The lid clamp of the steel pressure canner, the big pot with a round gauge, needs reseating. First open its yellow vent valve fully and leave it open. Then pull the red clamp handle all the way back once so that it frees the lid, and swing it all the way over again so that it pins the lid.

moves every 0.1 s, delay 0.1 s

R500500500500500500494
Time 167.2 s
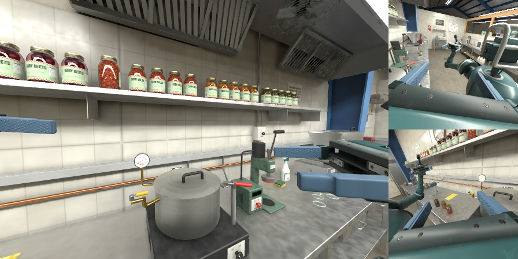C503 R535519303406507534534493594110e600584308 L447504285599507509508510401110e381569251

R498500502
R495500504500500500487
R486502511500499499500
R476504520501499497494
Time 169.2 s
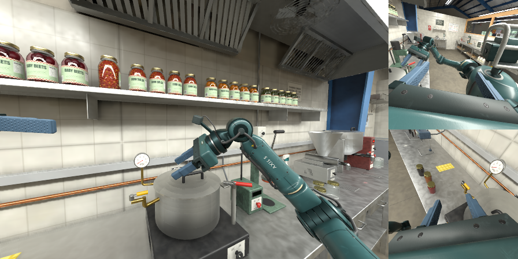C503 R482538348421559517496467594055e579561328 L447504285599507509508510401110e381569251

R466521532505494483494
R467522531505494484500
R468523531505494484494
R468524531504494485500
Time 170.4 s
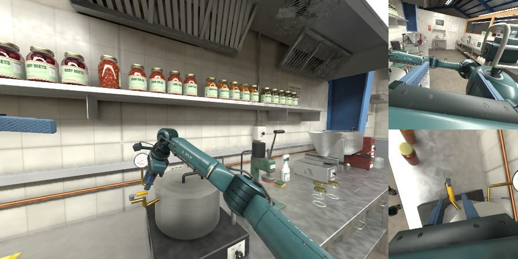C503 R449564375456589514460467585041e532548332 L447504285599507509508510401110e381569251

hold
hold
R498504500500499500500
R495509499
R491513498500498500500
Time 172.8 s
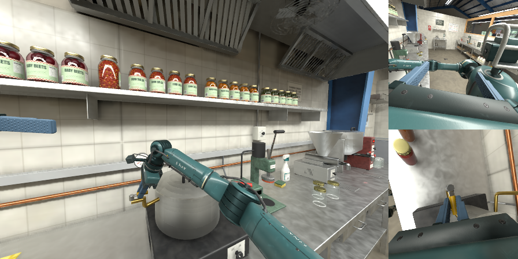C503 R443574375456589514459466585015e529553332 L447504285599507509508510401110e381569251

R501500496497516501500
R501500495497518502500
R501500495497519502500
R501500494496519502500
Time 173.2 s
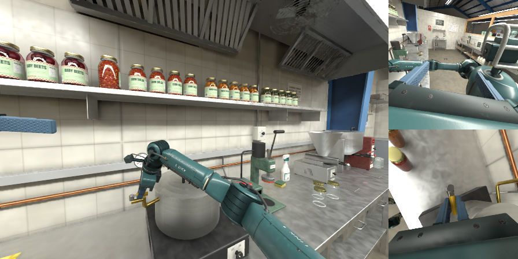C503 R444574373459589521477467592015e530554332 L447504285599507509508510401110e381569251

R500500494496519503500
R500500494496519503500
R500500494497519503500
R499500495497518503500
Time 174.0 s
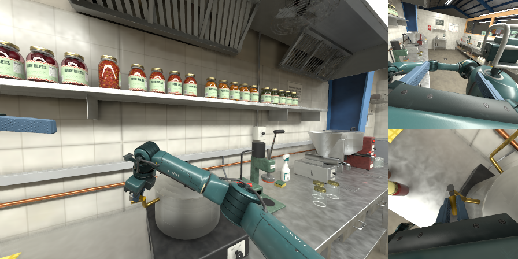C503 R444574369470589535531475592015e529553332 L447504285599507509508510401110e381569251

R498500495497519504500
R497500495498519504500
R497500495498519504500
R497500495498518504500
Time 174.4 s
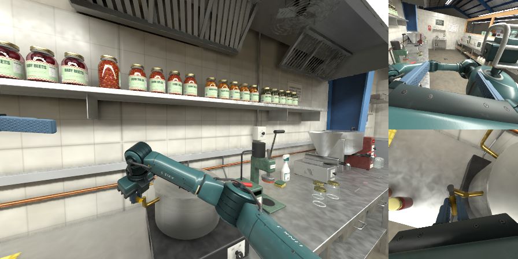C503 R443574367476589540557479580015e525553331 L447504285599507509508510401110e381569251

R497499496498518504500
R497499496498519504500
R496499496499519504500
R496499496499518504500
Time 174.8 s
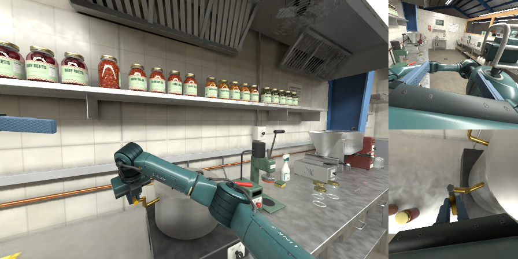C503 R441574366485589544579484559015e519551329 L447504285599507509508510401110e381569251

R497499497499516504500
R498499498499511503500
R499499498500507502500
hold
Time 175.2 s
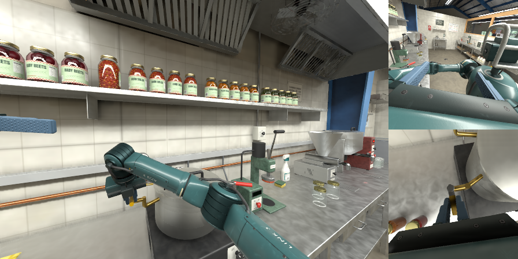C503 R440574365490589545589488544015e516551327 L447504285599507509508510401110e381569251

R499499499500503501500
hold
hold
R499499499500502500514
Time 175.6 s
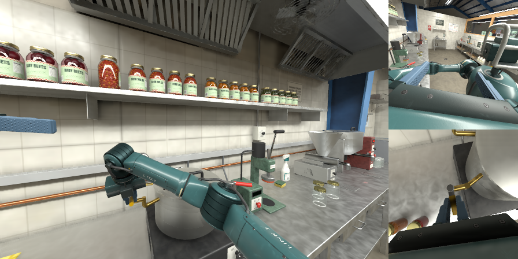C503 R440574365490589545590489542015e516551327 L447504285599507509508510401110e381569251

hold
hold
hold
R501500500500501500515
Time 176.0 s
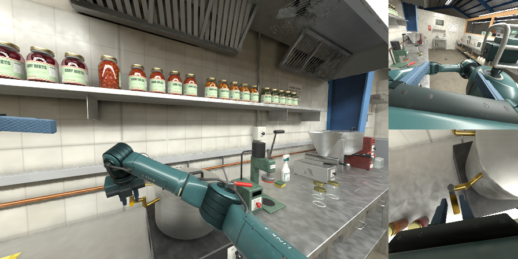C503 R440574365491589545590489541029e515551327 L447504285599507509508510401110e381569251

R501496498
R502491495
R508480492500498499500
R518472491500497498500
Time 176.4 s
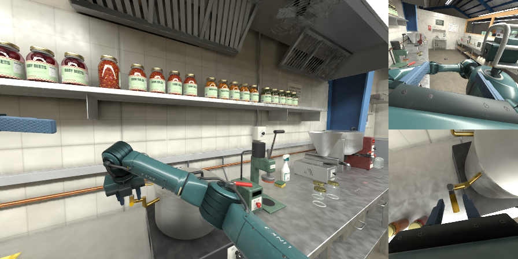C503 R440573364491589545591488540044e515550327 L447504285599507509508510401110e381569251

R533473496499495495500e527479508
R546479503498493493500e542472510
R553485509497491492500e549472509
R554490511497491491500e548475505
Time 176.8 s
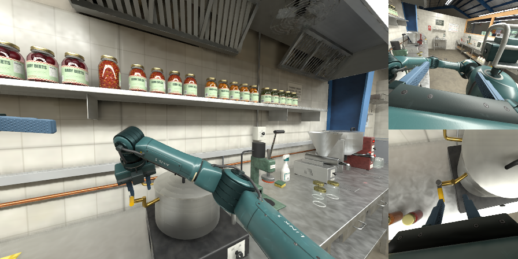C503 R453562362494590544587483547044e527541330 L447504285599507509508510401110e381569251

R554493512497491491500e549474500
R554494513497491491500e546481498
R555495514497491491500e541492498
R555497515497491490500e539495496
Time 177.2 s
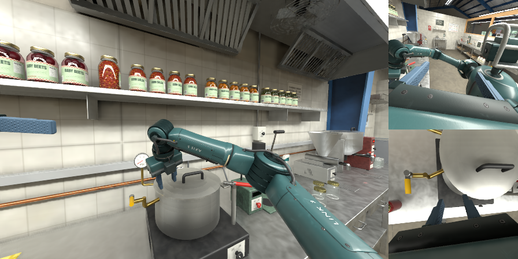C503 R476558368500591541576474559044e547532331 L447504285599507509508510401110e381569251

R554499516498491490500e538494494
R553499516498491491500e535497494
R553500515498491491500
R554501516498491491500
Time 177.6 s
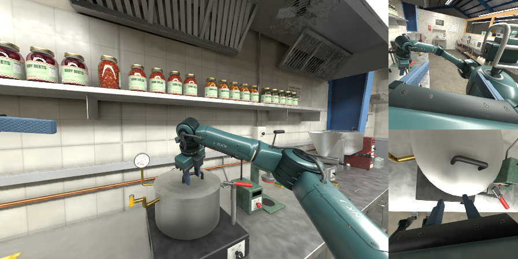C503 R499557374507592538563466570044e564530328 L447504285599507509508510401110e381569251

R554502517498491491500
R553502517497491491500
R553503518498491491500
R553505518498491491500
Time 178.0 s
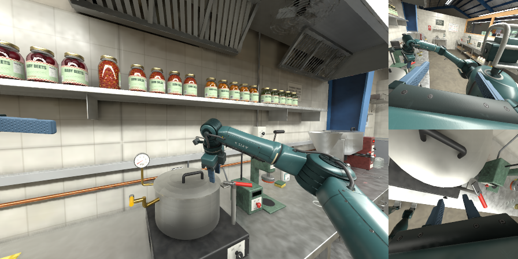C503 R525558383515592536546461580044e579534324 L447504285599507509508510401110e381569251

R552508519498492491500
R550509519498492491500
R546511518499492492500
R540513516499494494500
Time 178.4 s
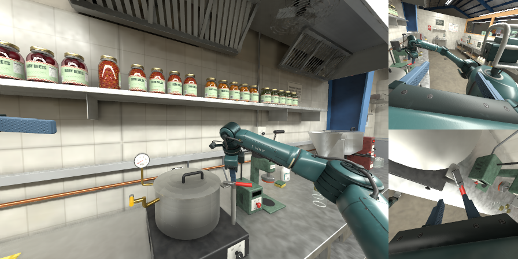C503 R544561390521591536533459585044e586536322 L447504285599507509508510401110e381569251

R529513513499496496500
R519512510500497497500
R509508506
R504505503500500499500
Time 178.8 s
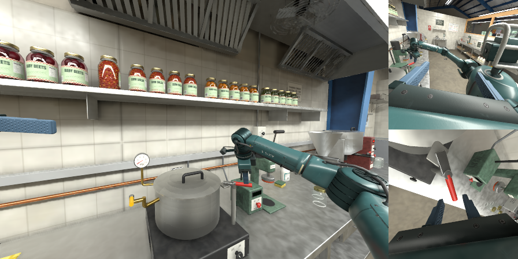C503 R557566396524590536524458588044e591540320 L447504285599507509508510401110e381569251

hold
hold
hold
R499506502
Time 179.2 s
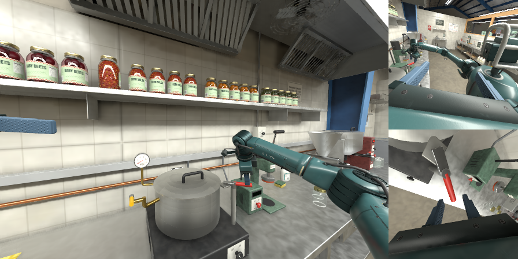C503 R558567397525590536523458588044e591540320 L447504285599507509508510401110e381569251

R499513505500499500500e500501500
R500519507500498500500
R501520508500498500487
R502516507
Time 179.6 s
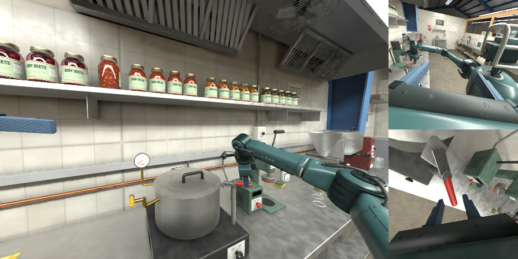C503 R558573399524590537522458588044e591542320 L447504285599507509508510401110e381569251

R501510504
R500504502
hold
R500500500
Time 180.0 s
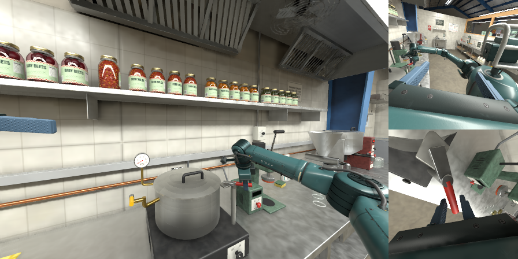C503 R559577400524590537521458588031e590542321 L447504285599507509508510401110e381569251

R500500500500500500469
hold
hold
hold
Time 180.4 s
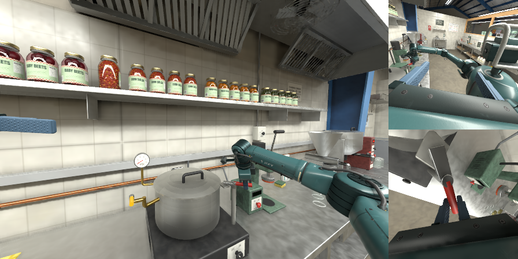C503 R559577400524590536521458588018e591543321 L447504285599507509508510401110e381569251

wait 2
R500500502500497500500
R501500504500493499500
R501500506500488498500
R501500509499484498500
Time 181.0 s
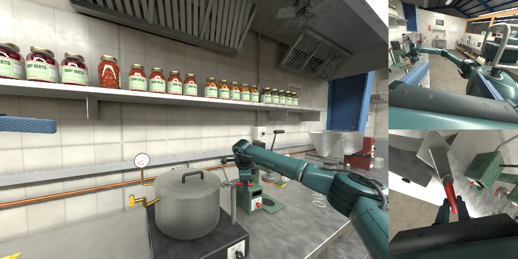C503 R559577401523590537517458589018e591543321 L447504285599507509508510401110e381569251

R500500510499481497500
R500500510499481497500
R499499510500481496500
R498499510500480496500
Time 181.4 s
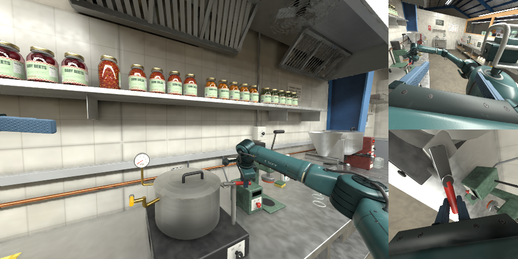C503 R559577404515590541493460591018e592544320 L447504285599507509508510401110e381569251

R498499510500480496500
R497499510500481496500
R496499509500481496500
R496499509501481497500
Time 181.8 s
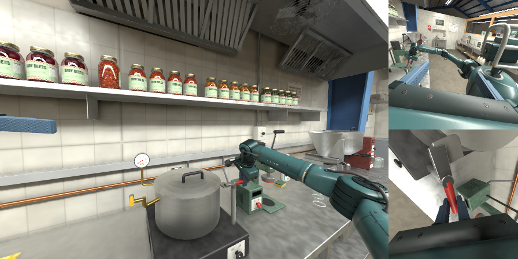C503 R557577409505590543464461585018e592544320 L447504285599507509508510401110e381569251

R495499509501480497500
R495499508501480496500
R494499508501481496500
R494499507502481496500
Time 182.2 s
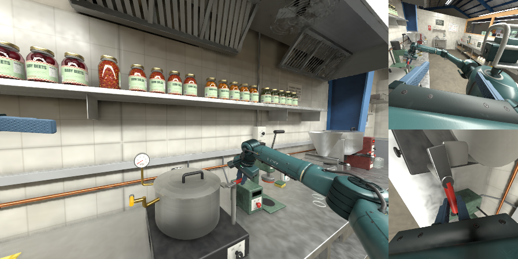C503 R555577412494590543440462571018e590545321 L447504285599507509508510401110e381569251

R493499507502481497500
R493499506502480497500
R492499505502480497500
R492499505502481496500
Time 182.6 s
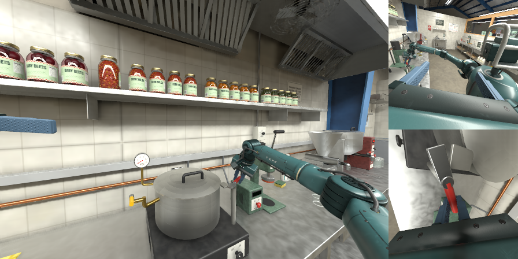C503 R552577414485590541422463551018e588545323 L447504285599507509508510401110e381569251

R492499504502481496500
R493499503502483497500
R495499502502488498500
R497499501502493498500
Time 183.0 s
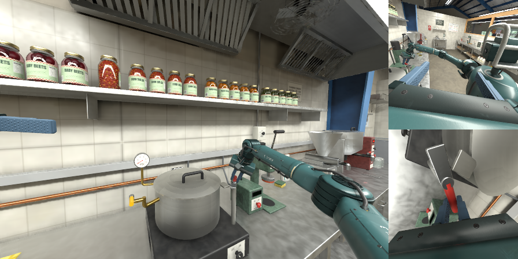C503 R549577416477590537411465529018e584545325 L447504285599507509508510401110e381569251

R498499501502495499500
hold
hold
R499499500501500500500
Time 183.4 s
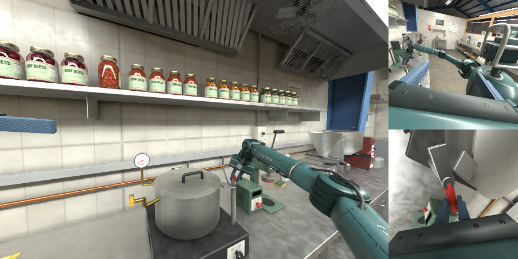C503 R548577416477590537410466527018e584545325 L447504285599507509508510401110e381569251

R501499500501504500500e504495497
R504499499500510501500e506496496
R507499497500515501500
R509499496499518502500
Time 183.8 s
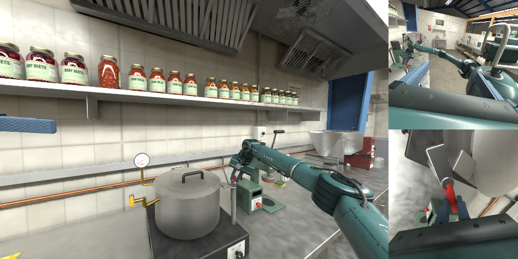C503 R550577416480590540413466535018e586544324 L447504285599507509508510401110e381569251

R509499495499519503500
R508499495499519503500
R508499494499519503500
R508499494499518503500
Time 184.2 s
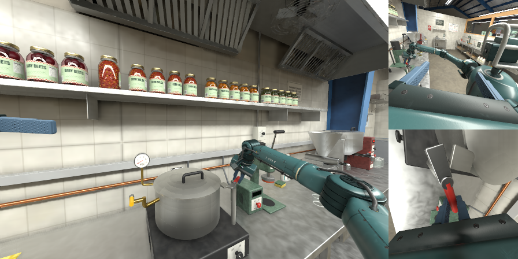C503 R553577414489590543426464557018e589544322 L447504285599507509508510401110e381569251

R507499493499518503500
R507499493499519503500
R506500492499519502500
R505500492499519503500
